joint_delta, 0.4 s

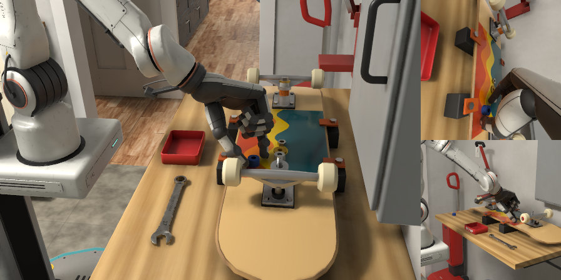R joints 19 -3 132 67 26 -150, 585 -105 77, 42 -39 -82, 66 75 -3, 19, tips 22 38 176, 21 96 178, 9 61 100, -15 57 90, -31 56 81. Torso joints 492. Base. Camera 647 -902 573, -16 85 -50, 99 16 -4

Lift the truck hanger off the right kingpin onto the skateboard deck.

R500461472347532648499t500500500i500498500m500500504r500500504l501501503 B500500500
